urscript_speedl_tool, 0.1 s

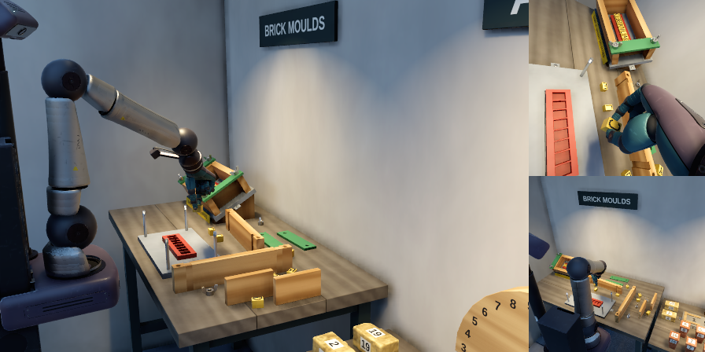R -211 419 1499, 0 100 -1, 24 1 97, 6, tips 15 32 124, 16 62 125, 7 45 63, -10 42 56, -22 42 51. Base. Camera 575, 0 22 98, 100 2 0

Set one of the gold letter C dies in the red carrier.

speedl(in_tool([0.127, 0.018, 0.095, 0.00, -0.02, -1.28]), a=5)
rq_move(255)
set_thumb([0.000, 0.000, 0.000])
set_index([0.000, 0.000, 0.000])
set_middle([0.000, 0.000, 0.000])
set_ring([0.000, 0.000, 0.000])
set_little([0.000, 0.000, 0.000])
set_base([0.000, 0.000, 0.00])
